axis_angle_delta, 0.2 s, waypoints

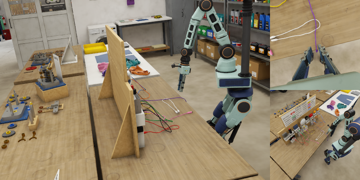R 364 44 88, 19 8 -98, 39 -92 0, 28. Base. Camera 230 2095 855, 22 -91 -34, -98 -20 -10

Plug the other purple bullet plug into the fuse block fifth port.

position: 0.4 -0.1 -1.5; rotation: -0.34 -0.91 0.25 0.2; gripper: 2.2
base: 0.0 0.0 0.0
